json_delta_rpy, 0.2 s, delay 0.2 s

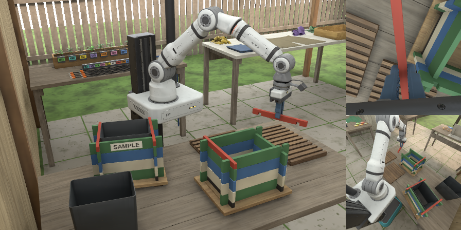R 658 210 286, 0 0 -100, 28 -96 0, 11. Base. Camera 1488 -856 880, -77 49 -41, 55 83 -3

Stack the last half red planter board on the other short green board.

{"arm": {"position": {"x": 8.8, "y": -28.0, "z": 2.8}, "rotation": {"roll": -0.4, "pitch": 0.2, "yaw": -7.8}, "grip": 0.00}}
